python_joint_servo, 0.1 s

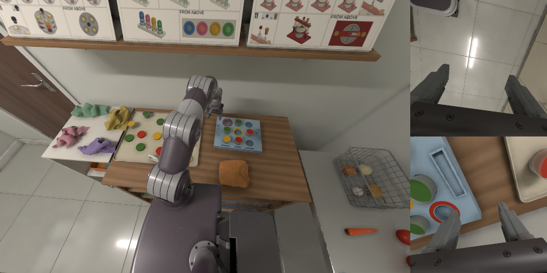R joints 104 55 19 64 -1 33 0, -74 -705 100, -4 -15 -99, 97 -25 -1, 64. L joints 43 18 30 101 0 30 -43, 321 431 192, 0 0 -100, 0 100 0, 94. Torso joints 807. Base. Head -86 57. Camera -56 -71 840, 4 -54 -84, -100 -7 0
right.servo_j([1.823, 0.963, 0.331, 1.122, -0.010, 0.570, 0.008])
right.gripper.move(0.064)
left.servo_j([0.749, 0.318, 0.525, 1.771, -0.001, 0.529, -0.748])
left.gripper.move(0.094)
torso.move(0.807)
base.move(0.000, 0.000, 0.000)
head.move(-1.500, 1.000)

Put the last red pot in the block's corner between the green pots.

right.servo_j([1.724, 0.929, 0.354, 1.164, -0.004, 0.557, 0.006])
left.servo_j([0.749, 0.318, 0.525, 1.770, 0.000, 0.530, -0.749])
head.move(-1.498, 1.000)
